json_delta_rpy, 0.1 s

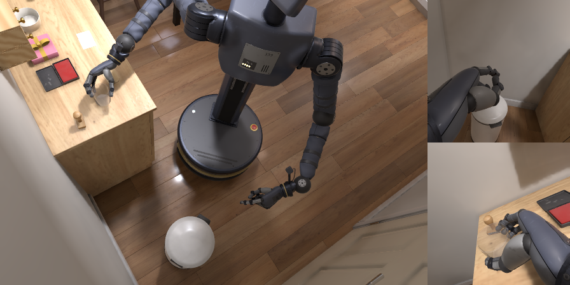R 279 -547 887, 82 28 -50, 32 -95 0, 56, tips 16 9 124, 21 80 125, 4 81 125, -12 79 122, -27 76 109. L 475 140 730, -13 -77 -63, -92 33 -21, 0, tips 33 -79 94, 29 -110 121, 5 -40 64, -10 -38 59, -22 -38 54. Camera 867 -145 2071, -40 6 -92, -21 97 15

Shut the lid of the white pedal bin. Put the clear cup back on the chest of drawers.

{"right": {"position": {"x": -2.7, "y": -3.4, "z": -5.2}, "grip": 0.43}}
